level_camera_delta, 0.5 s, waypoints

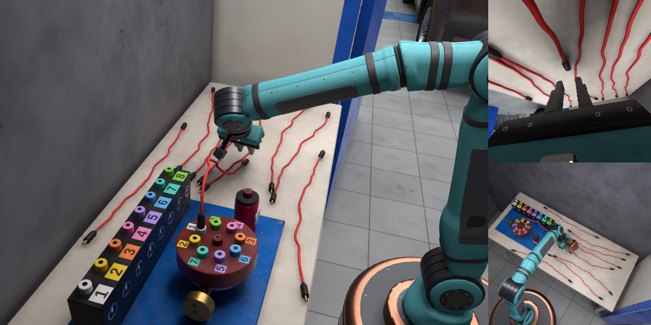R 53 643 1015, 21 82 54, -93 0 37, 23. Base. Camera 704, 4 56 83, 100 -7 0

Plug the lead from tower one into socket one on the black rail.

R502540500503499499500 B500500500
